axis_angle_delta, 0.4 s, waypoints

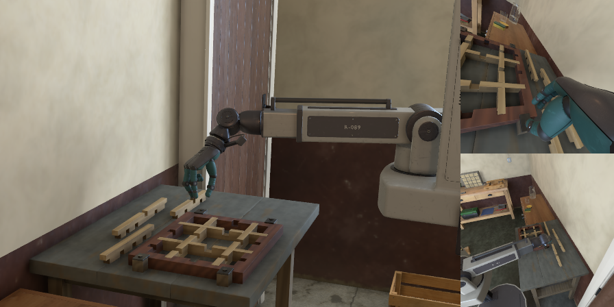R 624 264 87, -10 12 -99, 58 81 4, 30, tips 15 25 122, 24 70 123, 6 70 123, -8 32 79, -18 32 70. Base. Camera -90 1949 614, 34 -91 -22, -93 -36 3

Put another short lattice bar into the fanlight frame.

position: 3.7 -4.0 0.0; rotation: 0.17 0.22 -0.96 25.8; gripper: 3.0; thumb: 0.0 0.0 0.0; index: 0.0 0.0 0.0; middle: 0.0 0.0 0.0; ring: 0.0 0.0 0.0; little: 0.0 0.0 0.1
base: 0.0 0.0 0.0
